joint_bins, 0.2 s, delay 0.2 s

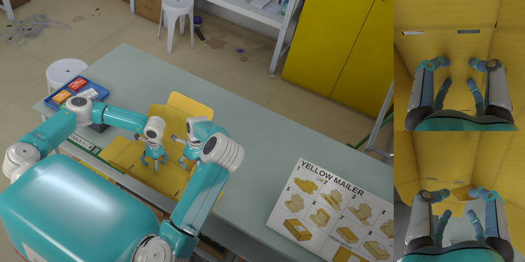R joints 126 30 -128 85 -40 55 -94, 490 -94 904, -2 0 -100, 80 -60 -2, 51, tips 0 -32 123, 32 0 123, 0 32 123, -32 0 123. L joints 78 31 -71 89 -100 88 118, 465 71 815, 0 0 -100, 71 71 0, 49, tips 0 31 123, 31 0 123, 0 -31 123, -31 0 123. Torso joints 365. Base. Camera -315 -502 2072, 61 31 -73, 53 -84 9

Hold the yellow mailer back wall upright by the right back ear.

120 125 128 125 126 125 128 103 128 128 128 128 128 128 128 128 128 128 128 128 128 128 128 128 128 128 128 94 128 128 128 128 128 128 128 128 128 128 128 128 128 128 128 128
